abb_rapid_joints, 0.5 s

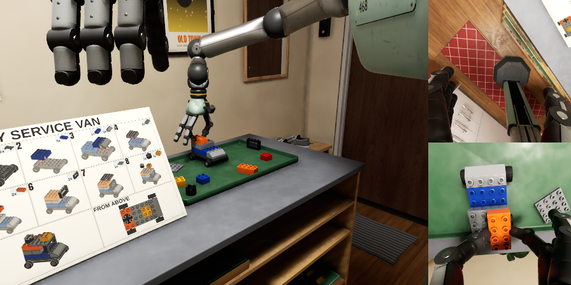R joints 69 69 -82 71 -74 -3 46, 515 -571 97, 3 1 -100, 70 71 3, 24, tips 0 -21 144, 23 78 145, 0 21 145, -23 87 141. L joints 142 44 -122 126 -74 32 -104, 438 207 394, 0 0 -100, 0 -100 0, 126, tips 0 76 145, 23 -74 147, 0 -74 147, -23 -74 147. Torso joints 881. Base. Camera 339 474 397, 11 -95 -29, -99 -10 -4
T_ROB_R: MoveAbsJ [68.8,68.6,-82.1,71.3,-73.8,-3.3,46.1], vmax, fine, tool0;
T_ROB_R: g_MoveTo 24.5;
T_ROB_R: Set_thumb [0.0,-21.1,143.7];
T_ROB_R: Set_index [23.0,77.5,145.3];
T_ROB_R: Set_middle [0.0,21.0,145.2];
T_ROB_R: Set_ring [-23.0,87.3,141.1];
T_ROB_L: MoveAbsJ [141.6,44.1,-121.6,126.0,-74.5,31.9,-103.7], vmax, fine, tool0;
T_ROB_L: g_MoveTo 126.1;
T_ROB_L: Set_thumb [0.0,75.8,144.9];
T_ROB_L: Set_index [23.0,-74.1,146.5];
T_ROB_L: Set_middle [0.0,-74.1,146.5];
T_ROB_L: Set_ring [-23.0,-74.1,146.5];
Set_torso [880.7];
Set_base [0.0,0.0,0.0];

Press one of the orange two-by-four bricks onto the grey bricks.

T_ROB_R: MoveAbsJ [68.6,68.7,-82.0,71.8,-73.6,-3.4,46.4], vmax, fine, tool0;
T_ROB_R: g_MoveTo 11.1;
T_ROB_R: Set_thumb [0.0,-20.2,143.7];
T_ROB_R: Set_index [23.0,77.4,145.4];
T_ROB_R: Set_middle [0.0,20.0,145.3];
T_ROB_R: Set_ring [-23.0,87.2,141.2];
T_ROB_L: MoveAbsJ [141.7,44.3,-121.6,126.0,-74.5,31.9,-103.8], vmax, fine, tool0;
Set_base [0.1,0.1,0.0];
